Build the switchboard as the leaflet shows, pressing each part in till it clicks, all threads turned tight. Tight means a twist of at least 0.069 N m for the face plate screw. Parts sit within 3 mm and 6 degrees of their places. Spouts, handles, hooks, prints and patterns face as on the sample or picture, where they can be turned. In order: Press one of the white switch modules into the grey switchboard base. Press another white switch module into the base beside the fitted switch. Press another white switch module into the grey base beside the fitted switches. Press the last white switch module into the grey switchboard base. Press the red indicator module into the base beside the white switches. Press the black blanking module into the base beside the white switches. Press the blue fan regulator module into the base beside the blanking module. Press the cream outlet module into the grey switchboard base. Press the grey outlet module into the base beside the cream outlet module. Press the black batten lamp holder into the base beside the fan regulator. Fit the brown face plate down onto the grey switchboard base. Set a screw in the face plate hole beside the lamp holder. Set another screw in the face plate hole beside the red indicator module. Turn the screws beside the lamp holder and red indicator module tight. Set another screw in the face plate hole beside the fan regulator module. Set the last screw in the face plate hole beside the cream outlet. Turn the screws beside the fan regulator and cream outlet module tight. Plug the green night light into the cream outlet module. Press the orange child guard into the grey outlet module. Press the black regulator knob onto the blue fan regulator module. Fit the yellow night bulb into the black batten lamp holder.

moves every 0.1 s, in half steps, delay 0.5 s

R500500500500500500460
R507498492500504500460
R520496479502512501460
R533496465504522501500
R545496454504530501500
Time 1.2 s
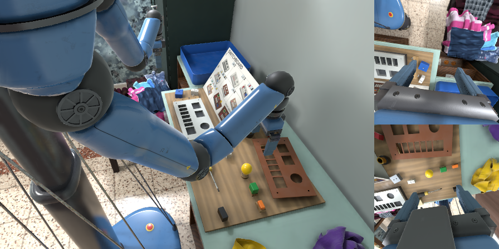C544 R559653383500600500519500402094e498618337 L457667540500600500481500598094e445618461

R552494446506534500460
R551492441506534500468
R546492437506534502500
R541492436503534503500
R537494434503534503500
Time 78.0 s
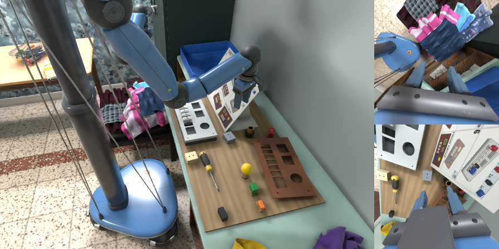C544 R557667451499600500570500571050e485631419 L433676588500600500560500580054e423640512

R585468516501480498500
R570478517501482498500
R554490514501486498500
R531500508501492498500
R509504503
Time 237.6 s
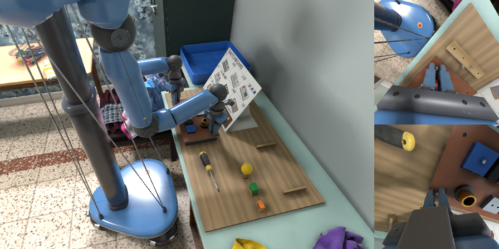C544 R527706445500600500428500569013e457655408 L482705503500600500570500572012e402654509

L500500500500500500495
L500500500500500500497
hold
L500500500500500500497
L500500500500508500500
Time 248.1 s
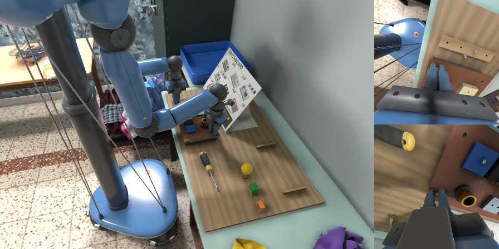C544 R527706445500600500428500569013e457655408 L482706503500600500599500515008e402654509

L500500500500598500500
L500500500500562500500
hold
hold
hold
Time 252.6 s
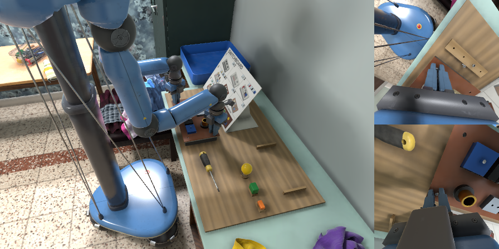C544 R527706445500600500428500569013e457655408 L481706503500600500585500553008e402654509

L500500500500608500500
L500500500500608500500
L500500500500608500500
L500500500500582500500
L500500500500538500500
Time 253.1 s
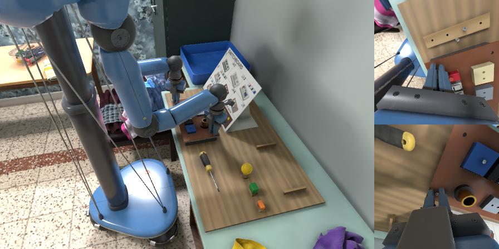C544 R527706445500600500428500569013e457655408 L482706503500600500593500463008e402654509

hold
hold
L500500500500500500505
hold
hold
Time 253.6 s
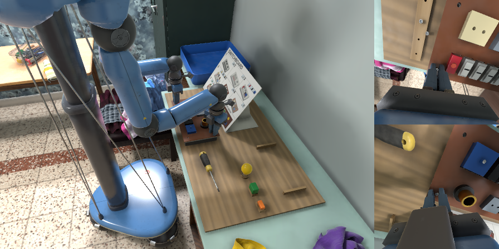C544 R527706445500600500428500569013e457655408 L482706503500600500531501405007e402654509

hold
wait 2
L500498500500498500500
L500484500500484500500
L500472500500464500500
L500480500500434500500
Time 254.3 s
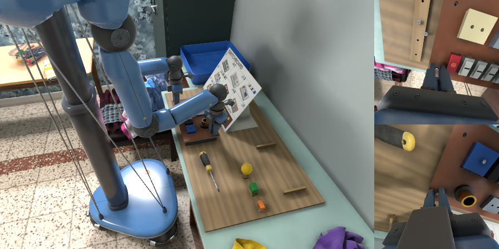C544 R527706445500600500428500569013e457655408 L482706503500600500530501404012e402654509

L500494500500406500500
L500500500500394500500
L500500500500392500500
L500500500500390500500
L500500500500392500500
L500500500500392500500
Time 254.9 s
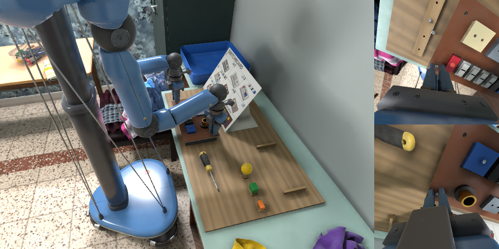C544 R527706445500600500428500569013e457655408 L482702503500600500556500417012e403654509

L500498500500396500500
L500498500500426500500
L500502500500456500500
L500512500500464500500
L500522500500466500500
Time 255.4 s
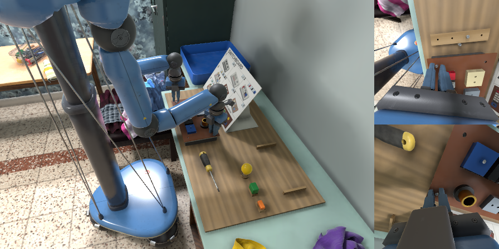C544 R527706445500600500428500569013e457655408 L482702503500600500600500506012e403654509

L500520500500480500500
L500510500500494500500
hold
hold
L500500500500500500495
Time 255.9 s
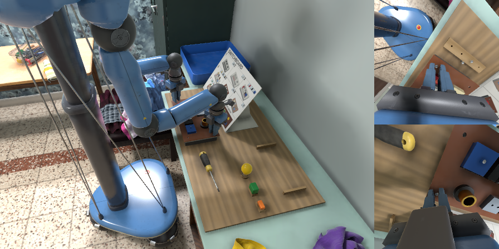C544 R527706445500600500428500569013e457655408 L482703503500600500576500565012e403654509

hold
L500500500500500500495
L500500500500500500497
hold
L500500500500500500497
L500500500500508500500
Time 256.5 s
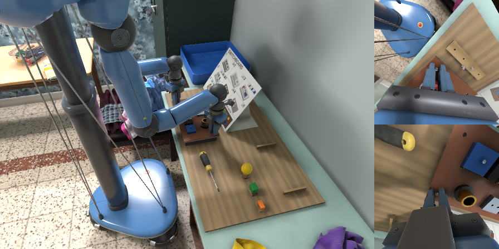C544 R527706445500600500428500569013e457655408 L482706503500600500569500572012e402654509

L500500500500548500500
L500500500500588500500
L500500500500606500500
L500500500500608500500
L500500500500608500500
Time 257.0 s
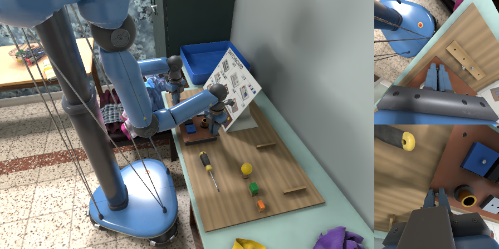C544 R527706445500600500428500569013e457655408 L482706503500600500569500572007e402654509

L500500500500610500500
L500500500500610500500
L500500500500608500500
L500500500500608500500
L500500500500600500500
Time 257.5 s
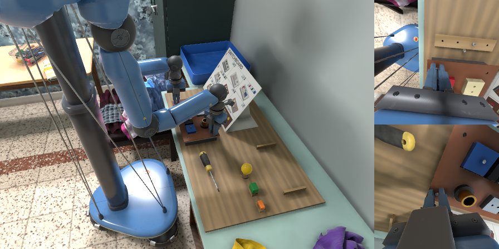C544 R527706445500600500428500569013e457655408 L482706503500600500600500504008e402654509

L500500500500562500500
hold
hold
hold
L500500500500500500505
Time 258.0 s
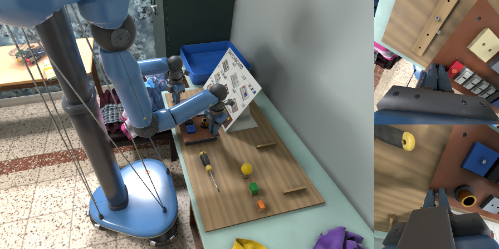C544 R527706445500600500428500569013e457655408 L482706503500600500554500416008e402654509

hold
hold
hold
L500492500500492500500
L500476500500476500500
L500474500500448500500
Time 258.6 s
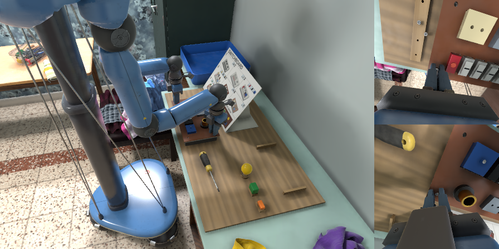C544 R527706445500600500428500569013e457655408 L482706503500600500530500404009e402654509

L500488500500418500500
L500498500500398500500
L500500500500392500500
L500500500500392500500
L500500500500392500500
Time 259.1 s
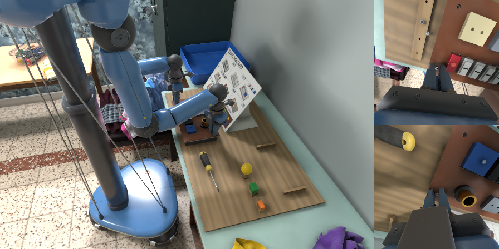C544 R527706445500600500428500569013e457655408 L482704503500600500538501407012e402654509

L500500500500410500500
L500500500500446500500
L500506500500476500500
L500518500500492500500
L498522499
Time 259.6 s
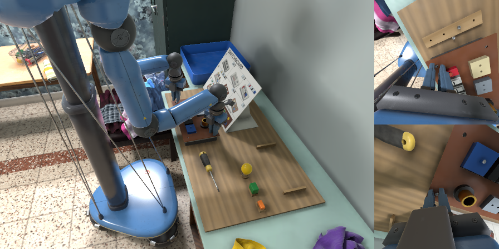C544 R527706445500600500428500569013e457655408 L482702503500600500597500474012e403654509

L500514500
L500506500
hold
hold
L500500500500500500487
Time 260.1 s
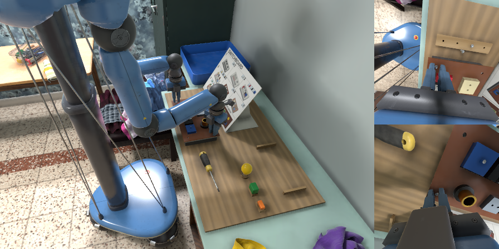C544 R527706445500600500428500569013e457655408 L482705503500600500598500521012e402654509

hold
hold
hold
hold
hold
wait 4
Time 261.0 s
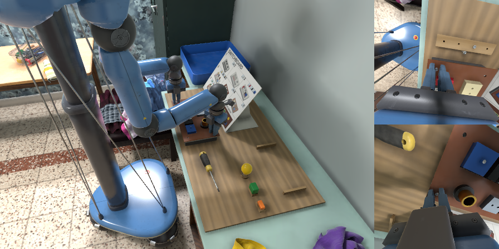C544 R527706445500600500428500569013e457655408 L482706503500600500598500521012e402654509

L500500500500526500500
L500500500500570500500
L500500500500598500500
L500500500500608500500
L501500498500610500500
L501500498500610500500
L500500500500598500500
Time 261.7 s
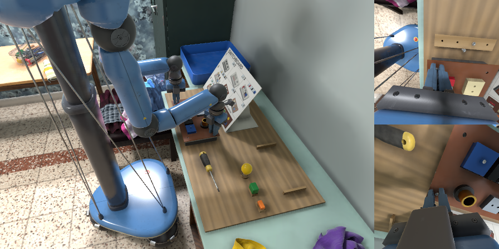C544 R527706445500600500428500569013e457655408 L482706503500600500600500506007e402654509

L500500500500578500500
L500500500500552500500
hold
L500500500498506499500
hold
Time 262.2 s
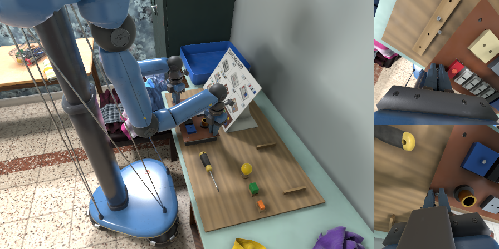C544 R527706445500600500428500569013e457655408 L482706503500600500551500414008e402654509

L500500500500500500500
L500500500500502500500
L500500500500508500500
L500500500500508500500
hold
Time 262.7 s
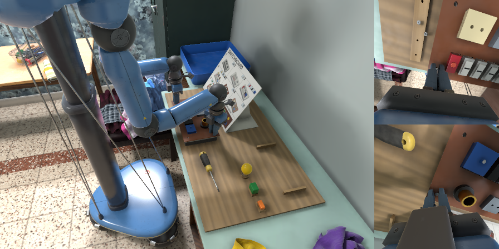C544 R527706445500600500428500569013e457655408 L482706503500600500529500404007e402654509

L500500500500502500500
hold
hold
L500500500500506500500
L500500500500512500500
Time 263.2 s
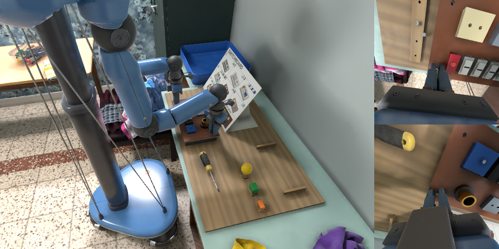C544 R527706445500600500428500569013e457655408 L482706503500600500525500403007e402654509

hold
hold
L500500500500500500510
L500500500500500500506
hold
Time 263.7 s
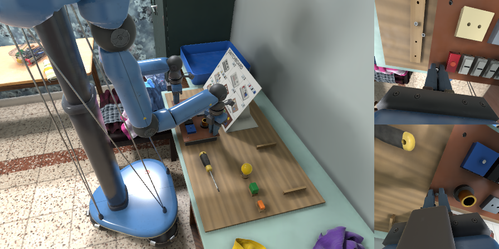C544 R527706445500600500428500569013e457655408 L482706503500600500520500402007e402654509

hold
hold
hold
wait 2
R500484500 L500484500
R499464504 L499466504
